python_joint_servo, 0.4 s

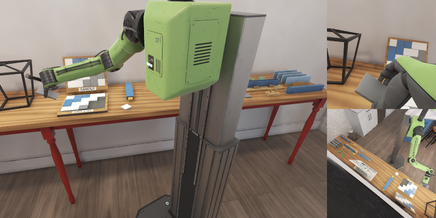R joints -3 57 81 -82 129, 383 -693 165, 31 -43 -85, -50 -83 23, 45, tips 15 16 124, 24 77 125, 6 77 125, -10 43 56. Torso joints 796. Base. Camera 396 437 628, -49 -71 -51, -83 55 2
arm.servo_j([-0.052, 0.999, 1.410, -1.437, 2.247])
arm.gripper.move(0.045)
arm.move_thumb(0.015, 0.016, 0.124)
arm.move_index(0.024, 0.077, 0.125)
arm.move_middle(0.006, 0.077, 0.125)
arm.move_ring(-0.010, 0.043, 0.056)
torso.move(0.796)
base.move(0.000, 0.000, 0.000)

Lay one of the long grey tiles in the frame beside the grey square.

arm.servo_j([-0.149, 1.048, 1.405, -1.313, 2.216])
arm.gripper.move(0.030)
arm.move_thumb(0.015, 0.032, 0.122)
arm.move_index(0.023, 0.070, 0.124)
arm.move_middle(0.006, 0.070, 0.123)
arm.move_ring(-0.010, 0.044, 0.056)
